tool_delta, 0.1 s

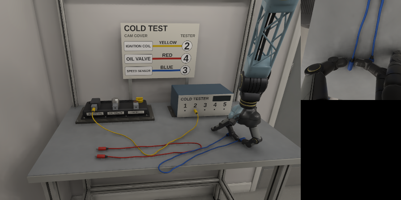R 395 495 720, 5 100 6, -55 -3 84, 17, tips 0 -21 157, 30 121 160, 0 19 160, -30 124 157. Camera 498, 0 39 92, 100 -1 0

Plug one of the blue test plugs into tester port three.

R500500501500500500493t500503501i500504496m500495500r500500500
